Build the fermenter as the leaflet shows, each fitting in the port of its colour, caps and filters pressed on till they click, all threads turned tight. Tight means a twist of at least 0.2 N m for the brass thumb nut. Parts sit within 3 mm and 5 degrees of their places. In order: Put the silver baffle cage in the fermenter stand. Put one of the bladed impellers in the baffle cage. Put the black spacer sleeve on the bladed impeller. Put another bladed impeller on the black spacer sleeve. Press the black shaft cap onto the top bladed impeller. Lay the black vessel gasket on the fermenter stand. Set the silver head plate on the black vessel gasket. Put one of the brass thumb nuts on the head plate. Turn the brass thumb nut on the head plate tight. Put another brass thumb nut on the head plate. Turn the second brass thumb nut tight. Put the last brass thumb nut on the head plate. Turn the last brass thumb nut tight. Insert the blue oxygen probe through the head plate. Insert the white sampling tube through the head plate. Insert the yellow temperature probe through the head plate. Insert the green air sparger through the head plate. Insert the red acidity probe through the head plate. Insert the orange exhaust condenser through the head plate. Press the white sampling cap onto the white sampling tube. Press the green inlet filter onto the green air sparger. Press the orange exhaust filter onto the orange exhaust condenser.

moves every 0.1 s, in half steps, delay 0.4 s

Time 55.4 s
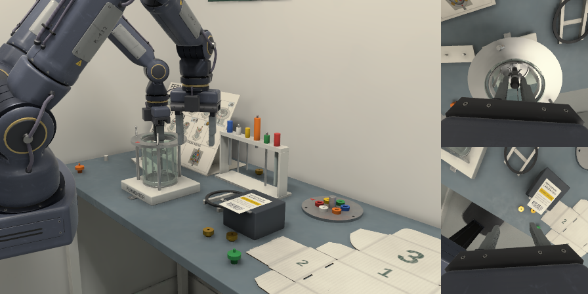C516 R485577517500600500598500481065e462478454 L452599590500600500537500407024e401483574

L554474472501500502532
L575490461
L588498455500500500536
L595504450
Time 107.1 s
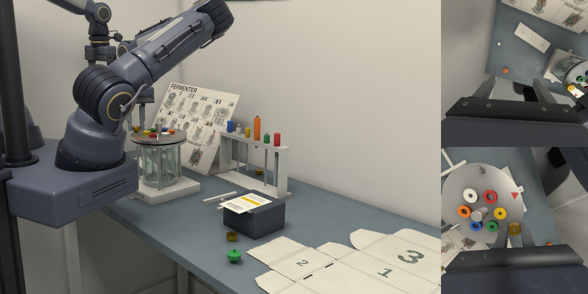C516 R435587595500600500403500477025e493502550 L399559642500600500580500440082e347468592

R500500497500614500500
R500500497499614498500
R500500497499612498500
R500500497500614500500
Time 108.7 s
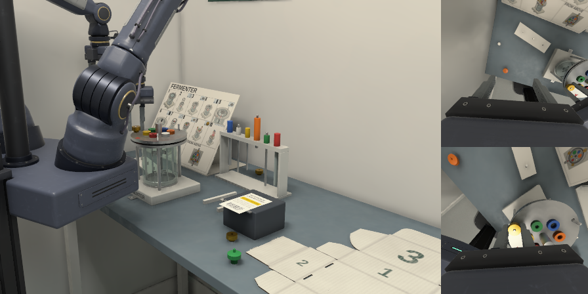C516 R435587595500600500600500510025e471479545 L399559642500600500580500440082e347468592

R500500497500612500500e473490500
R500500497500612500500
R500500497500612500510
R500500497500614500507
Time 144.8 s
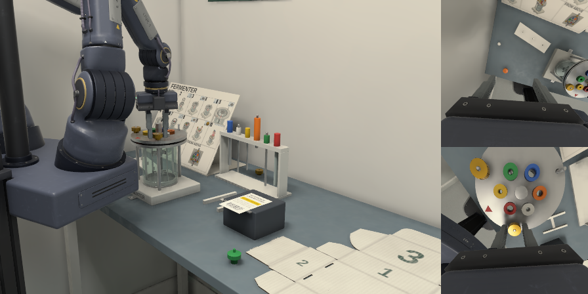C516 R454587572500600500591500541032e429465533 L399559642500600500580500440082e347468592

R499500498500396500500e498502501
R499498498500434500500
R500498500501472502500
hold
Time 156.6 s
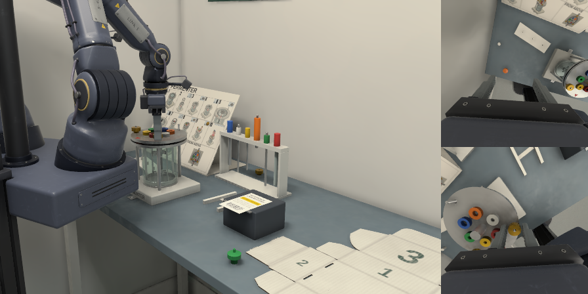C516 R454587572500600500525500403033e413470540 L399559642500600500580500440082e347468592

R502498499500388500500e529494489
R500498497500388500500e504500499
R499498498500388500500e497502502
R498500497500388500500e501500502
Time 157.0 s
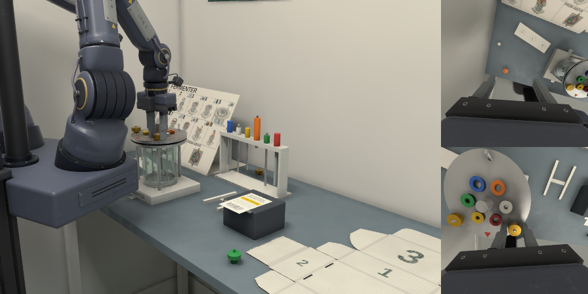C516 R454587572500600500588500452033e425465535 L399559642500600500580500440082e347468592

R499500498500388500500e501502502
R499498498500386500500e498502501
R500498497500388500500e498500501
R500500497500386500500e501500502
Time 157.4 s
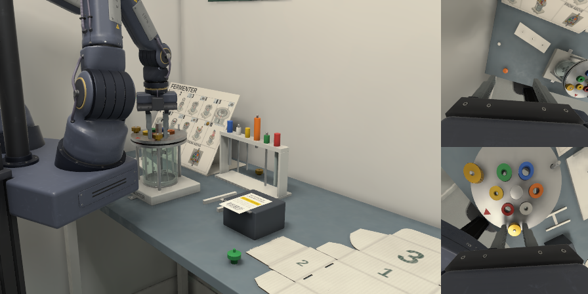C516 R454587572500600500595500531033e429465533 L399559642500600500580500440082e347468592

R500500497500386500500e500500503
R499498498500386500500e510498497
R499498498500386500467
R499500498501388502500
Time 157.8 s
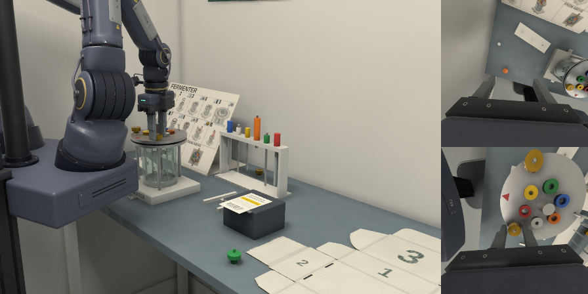C516 R454587572500600500542500591033e429465533 L399559642500600500580500440082e347468592

R502500499501394502500
R502498499502434499500
R500498500502474499500
hold
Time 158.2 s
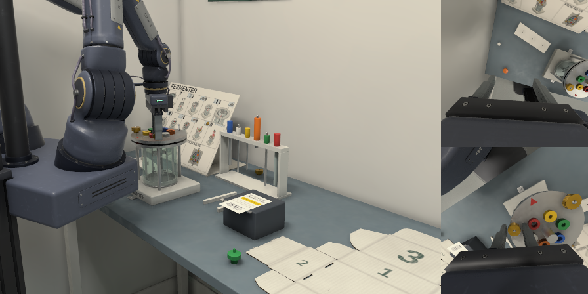C516 R454587572500600499462501592033e432464532 L399559642500600500580500440082e347468592

hold
hold
hold
R500498500500546500500
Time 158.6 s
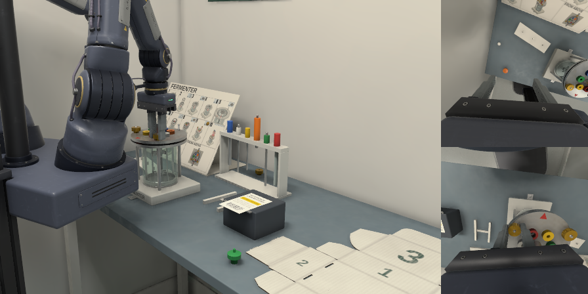C516 R454587571500600499421500562026e439464530 L399559642500600500580500440082e347468592

R500498500500592500500
R500498500502614499500
R500498500502614499500
R502498499500616500500
R502498499500614500500e434516525
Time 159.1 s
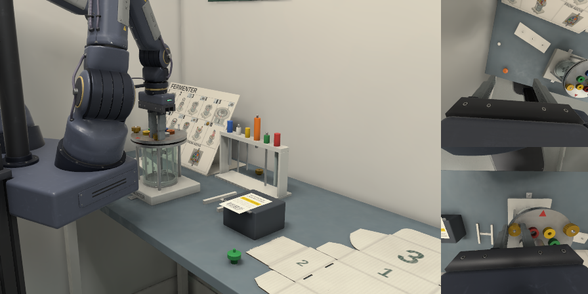C516 R454587571500600499436500576026e437464531 L399559642500600500580500440082e347468592

R502498499499612498500
R500498497499614498500
R500498497499614498500
R500498497500612500500
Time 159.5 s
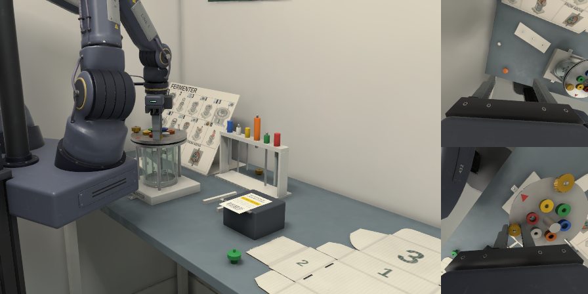C516 R454587572499600500512500599026e427465534 L399559642500600500580500440082e347468592

R500498497500612500500
R500498497500610500500
R500498497497610500500e437544532
R499498496498614501500
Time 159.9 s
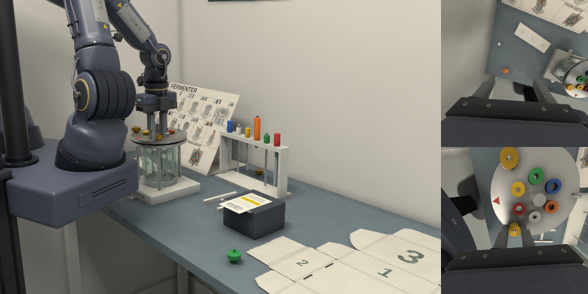C516 R454587572500600500581500558026e414470539 L399559642500600500580500440082e347468592

R498498497500612500500
R498498497500612500500e448552527
R498498497500612500500
R498498497500610500500e474530516
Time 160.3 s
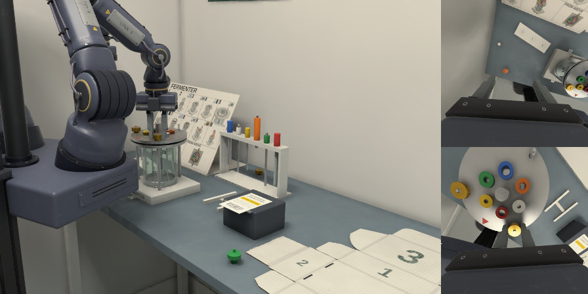C516 R454587572500600500598500481026e401477545 L399559642500600500580500440082e347468592

R498498497498614501500e493510507
R498498497498614501500e500502503
R496498498500612500500e500504500
R497498500500612500500e502498499
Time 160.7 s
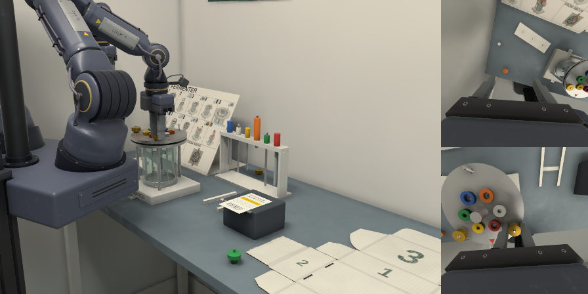C516 R455587572500600501554500416025e391487551 L399559642500600500580500440082e347469592

R497498500500614500500e504496499
R497498500501612502500e503498500
R497498500501612502500e501502502
R497498500500612500510e502498499
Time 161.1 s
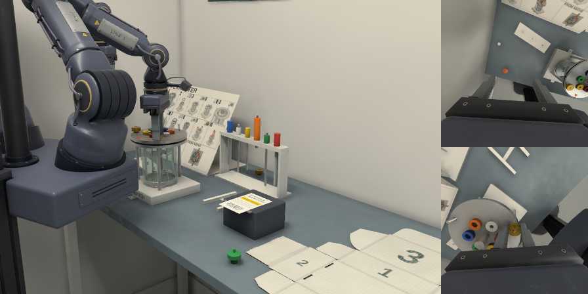C516 R455587571501600500475500403025e390489552 L399559642500600500580500440082e347468592

R497498500500614500507e506494498
R498498501501604502500e501502502
R498498501501566502500
hold
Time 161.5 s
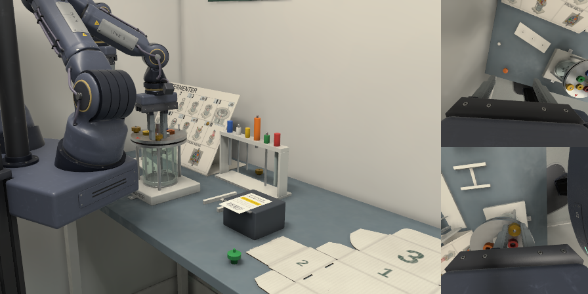C516 R455587571500600500412500452025e389489552 L399559642500600500580500440082e347468592

hold
R500500497500492500500
R499500496500454500500
R500500497500412500500
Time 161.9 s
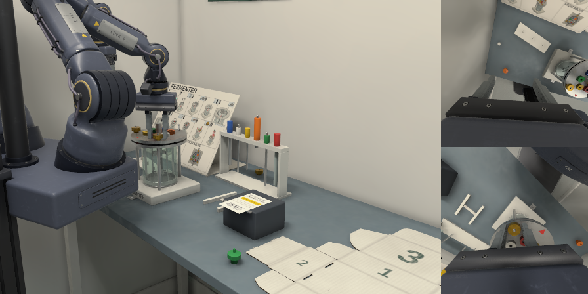C516 R454587572500600500401500510032e389490552 L399559642500600500580500440082e347469592

R500500497500392500500
R500498497502388499500e541458478
R500498497502386499500
R500498497500388500500
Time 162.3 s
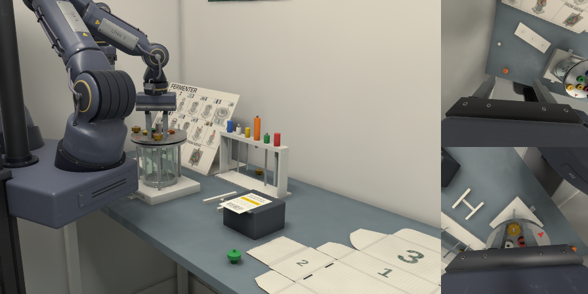C516 R454587572500600500401500488032e390488551 L399559642500600500580500440082e347469592

R500500497500388500500
R500500497500386500500
R500498497500386500500
R500498497500388500500
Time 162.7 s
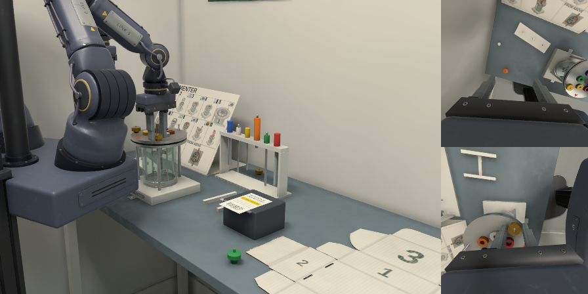C516 R454587572501600500441500419032e399479546 L399559642500600500580500440082e347468592

R500498497500388500500
R499500498500386500500
R499500498500386500500
R500498497500386500500
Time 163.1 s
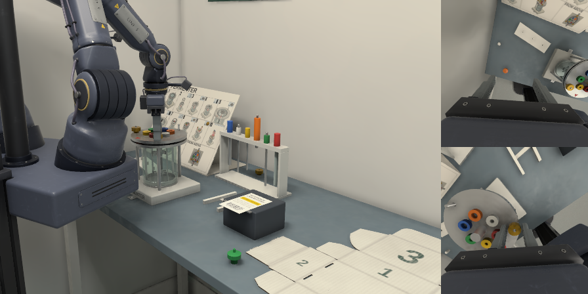C516 R454587572500600500519500402032e411471541 L399559642500600500580500440082e347468592

R500498497500386500500e538492485
R499498498500388500500e518498494
R499500498500386500500e507500500
R499498498500386500500e501500502
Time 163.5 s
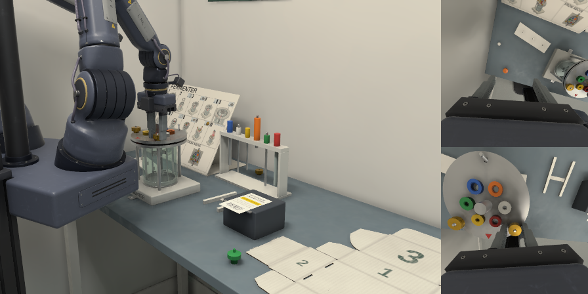C516 R454587572500600500585500447032e423466536 L399559642500600500580500440082e347468592

R500498497500386500500e497502502
R499498498500386500500e497500502
R499500498500386500500e503500500
R499500498500386500500e500500500
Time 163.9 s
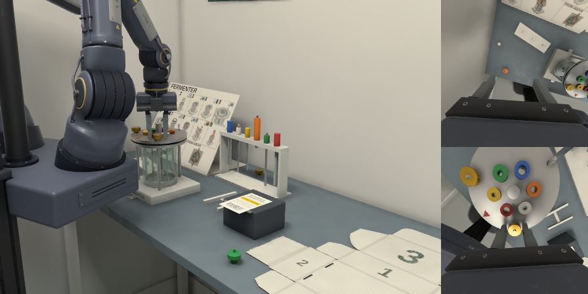C516 R454587572500600500597500525032e429465534 L399559642500600500580500440082e347468592

R500500497502384499500e500500500
R500498497502386499500e502500499
R500498497500384500500e517498496
R499500498500386500467
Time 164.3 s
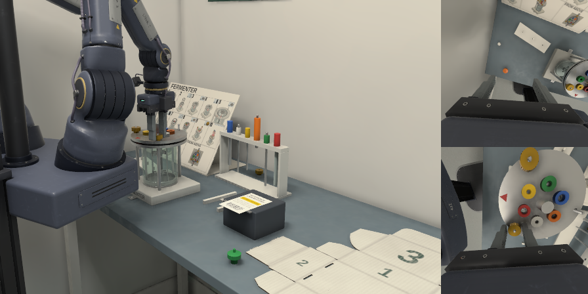C516 R454587572500600499547501588032e429465534 L399559642500600500580500440082e347468592

R499500498500388500500
R500498497500396500500
R502498499500434500500
R500498500501476502500
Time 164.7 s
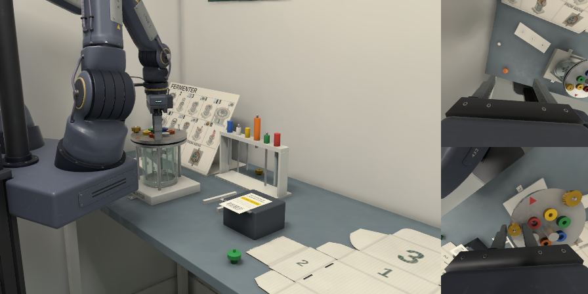C516 R454587572500600500466500594032e430465533 L399559642500600500580500440082e347468592

hold
hold
hold
hold
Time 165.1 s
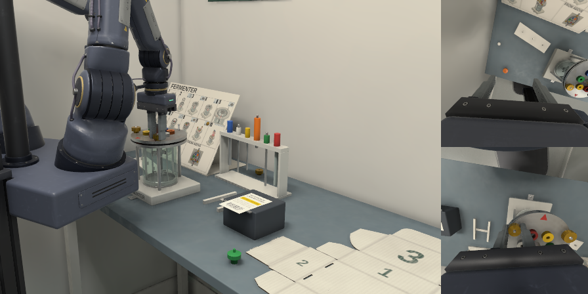C516 R454587571500600499419501559026e438464530 L399559642500600500580500440082e347468592

R500498500500548500500
R500498500500594500500
R500498500500614500500
R500498500500614497500
R500498500500616497500
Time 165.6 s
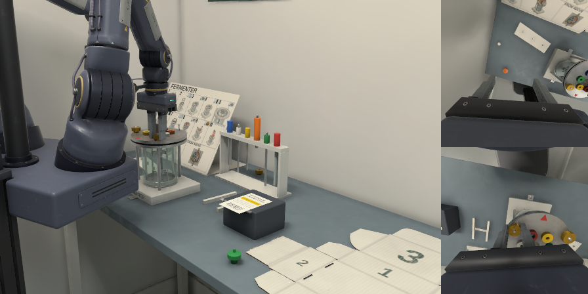C516 R454587571500600500420500560025e439464530 L399559642500600500580500440082e347468592

R502498499499614498500
R500498497500614500500e435518526
R500498497500614500500
R500498497499614498500
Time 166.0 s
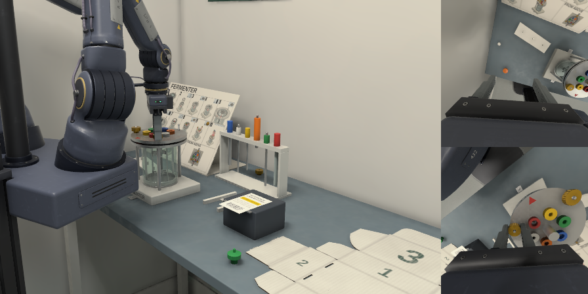C516 R454587572500600500488500599025e430465533 L399559642500600500580500440082e347468592

R500498497499612498500
R500498497500612500500
R500498497500612500500e439540528
R499498498500612500500
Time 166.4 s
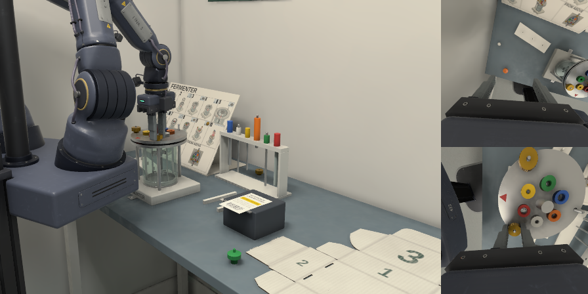C516 R454587572500600500565500576025e418468538 L399559642500600500580500440082e347468592

R499498498500614500500
R499498498500612500500
R498498497500612500500e449552531
R498498497500612500500
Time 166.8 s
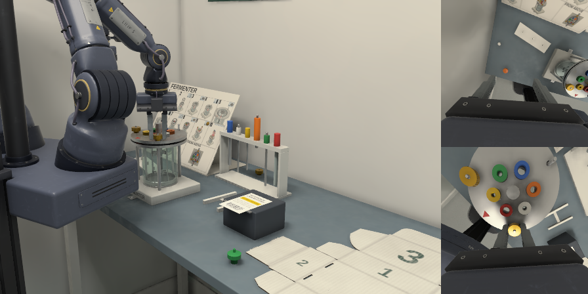C516 R454587572500600500600500504025e405475544 L399559642500600500580500440082e347468592

R498498497500612500500e476532517
R498498497498612501500e493510505
R499498498500612500500e500504500
R499498498500612500500e500502500
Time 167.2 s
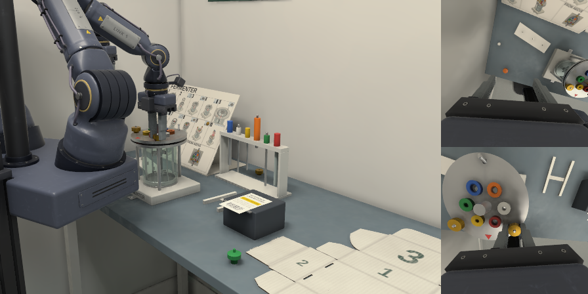C516 R455587572500600500571500430025e393484549 L399559642500600500580500440082e347468592

R497498500500612500500e503498500
R497498500501614502500e504496499
R497498500501614502500e501500502
R497498500500614500500e500502500
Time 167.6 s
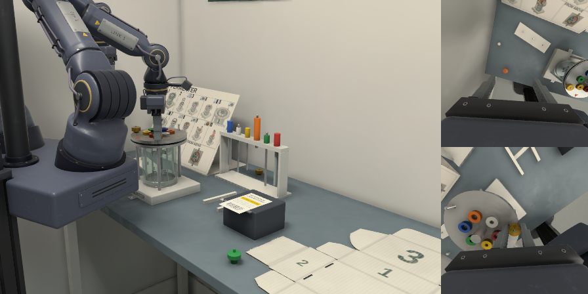C516 R455587572501600500497500400025e390489552 L399559642500600500580500440082e347468592

R499498498500610500500e503494498
R500498497500468500500e501500502
hold
R500500497500442500500
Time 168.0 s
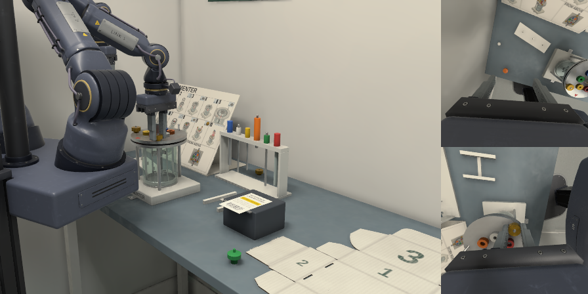C516 R454587572500600500425500433025e390489552 L399559642500600500580500440082e347468592

hold
hold
R500500497500506500500
R500500497500516500500
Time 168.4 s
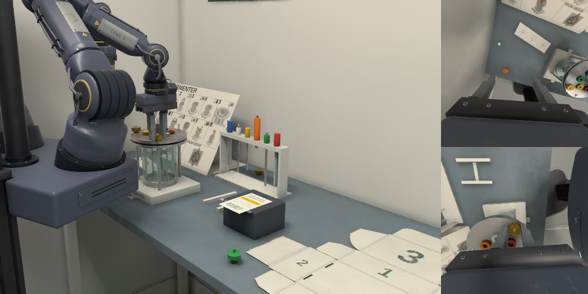C516 R454587572500600500427500432026e390489552 L399559642500600500580500440082e347468592

R500500497500522500500e504498499
R500500497500522500500e511486495
R500500497500516500500
hold
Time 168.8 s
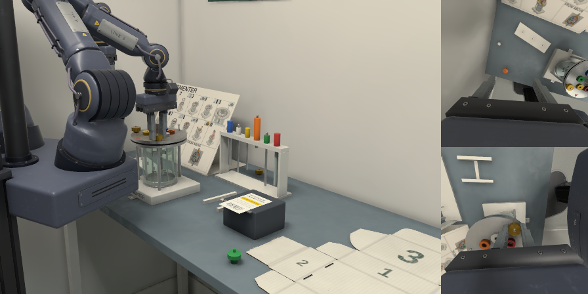C516 R454587572500600500426500433025e390489552 L399559642500600500580500440082e347468592

hold
hold
R500500497500502500510
R500500497500502500507
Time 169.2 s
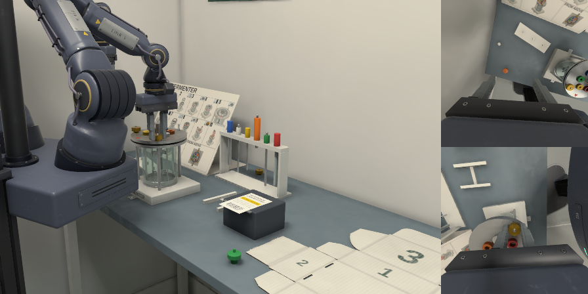C516 R454587572500600500419500441025e391488551 L399559642500600500580500440082e347468592

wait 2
R500488497
R501466494
R504456485501494502500
R512460472500482500500
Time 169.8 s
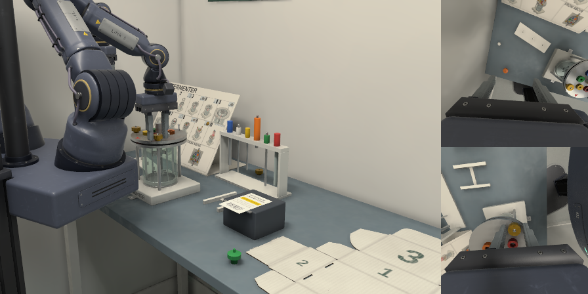C516 R454588572500600499419500442032e391488552 L399559642500600500580500440082e347468592

R518466460500470500500
R521470451500464500500
R522470445500462500500
R522470445500462500500
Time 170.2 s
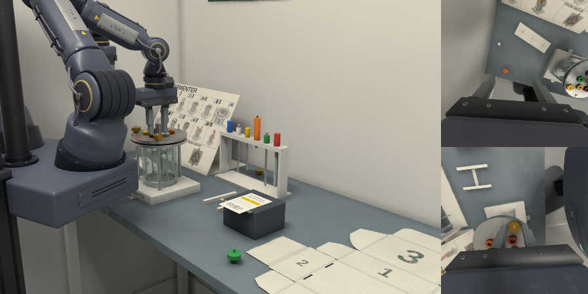C516 R455582570500600500419500441032e390486548 L399559642500600500580500440082e347468592

R523470447500462500500
R524470444500460500500
R524470444499460498500
R522470445499462498500
